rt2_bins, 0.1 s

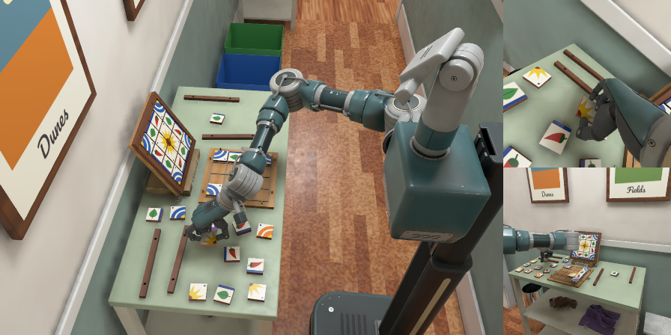R 544 26 41, -2 14 -99, 98 18 1, 24, tips 17 20 107, 16 74 107, 7 44 64, -10 41 57, -21 41 52. Base. Camera 357 698 1105, 7 -67 -74, -100 -9 0

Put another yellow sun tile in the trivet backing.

0 126 111 130 128 128 126 231 128 128 128 128 128 128 128 128 128 128 128 128 128 128 128 128 128 128
